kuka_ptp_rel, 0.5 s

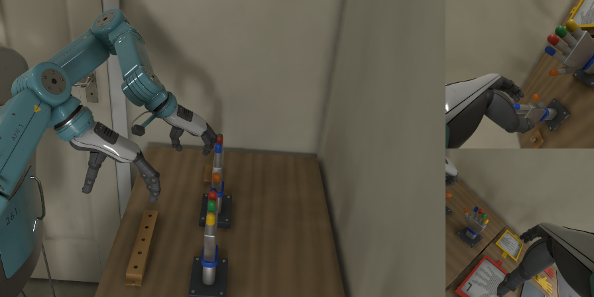R joints 135 45 -76 114 94 -102 70, 437 -174 1210, 0 0 -100, 100 0 0, 96, tips 15 -12 123, 21 106 124, 4 106 125. L joints 139 31 -111 110 78 -86 68, 530 174 1088, 2 36 -93, -100 1 -2, 50, tips 15 -14 125, 24 -79 125, 7 -80 126. Torso joints 246. Camera 627 -861 1735, -2 85 -53, 100 5 4

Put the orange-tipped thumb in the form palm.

R: PTP_REL {A1 -0.12, A2 0.02, A3 -0.07, A4 -0.01, A5 -0.09, A6 0.09, A7 -0.04}
L: PTP_REL {A1 5.49, A2 6.45, A3 3.97, A4 6.58, A5 6.70, A6 -1.33, A7 1.68}
L: GRIP(50.8)
